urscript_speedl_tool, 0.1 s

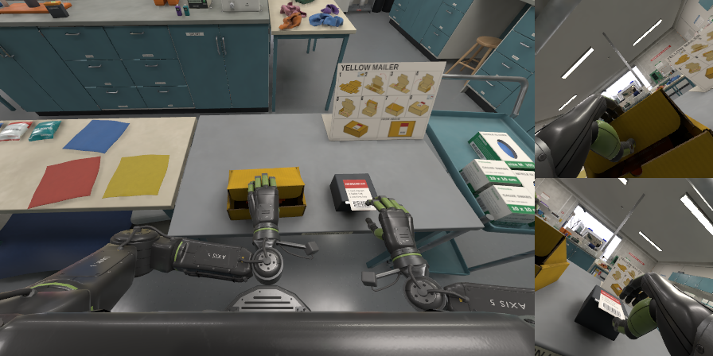R 292 521 255, -3 70 71, 1 -71 70, 35, tips 15 22 124, 21 72 125, 4 72 126, -13 72 122, -28 74 110. L 4 500 317, -4 63 78, 4 78 -62, 38, tips 15 -22 124, 21 -75 125, 4 -76 125, -12 -76 121, -28 -73 110. Base. Head 0 54. Camera 1430, 0 81 59, 100 0 0

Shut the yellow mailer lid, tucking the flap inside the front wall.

speedl(in_tool([0.000, 0.000, 0.000, 0.00, 0.00, 0.00]), a=5) # right
rq_move(163) # right
set_thumb([0.000, 0.000, 0.000]) # right
set_index([0.000, 0.000, 0.000]) # right
set_middle([0.000, 0.000, 0.000]) # right
set_ring([0.000, 0.000, 0.000]) # right
set_little([0.000, 0.000, 0.000]) # right
speedl(in_tool([-0.001, 0.038, 0.013, 0.23, 0.03, 0.06]), a=5) # left
rq_move(195) # left
set_thumb([0.000, 0.000, 0.000]) # left
set_index([0.000, 0.000, 0.000]) # left
set_middle([0.000, 0.000, 0.000]) # left
set_ring([0.001, 0.016, 0.001]) # left
set_little([0.000, 0.000, 0.000]) # left
set_base([0.000, 0.000, 0.00])
set_head([0.00, 0.00])
